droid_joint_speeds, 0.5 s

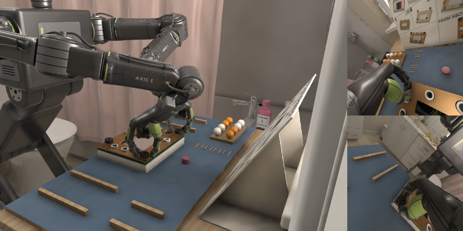R joints 87 5 -104 45 114 -112 -153, 494 -97 67, -1 0 -100, -97 -25 1, 27, tips 15 26 124, 24 68 125, 7 68 125, -10 41 66, -22 39 60. L joints 96 19 -110 102 62 -94 131, 491 93 68, 0 0 -100, -72 -70 0, 28, tips 15 -26 124, 24 -68 126, 6 -69 125, -10 -40 66, -22 -39 60. Torso joints 360. Base. Camera 894 -661 423, -46 82 -34, 87 50 3

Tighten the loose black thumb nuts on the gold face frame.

[-0.02, 0.03, 0.04, -0.02, 0.04, 0.02, 0.13, 0.94, -0.001, 0.016, -0.004, -0.002, -0.010, -0.002, 0.000, -0.008, -0.002, 0.000, 0.000, 0.000, 0.001, 0.002, -0.002, 0.02, 0.05, -0.02, 0.07, -0.06, 0.08, -0.12, 0.95, 0.000, -0.017, -0.002, -0.002, 0.016, 0.000, 0.000, 0.010, -0.002, 0.000, -0.001, -0.002, 0.002, 0.000, -0.004, 0.000, 0.000, 0.000, 0.000]
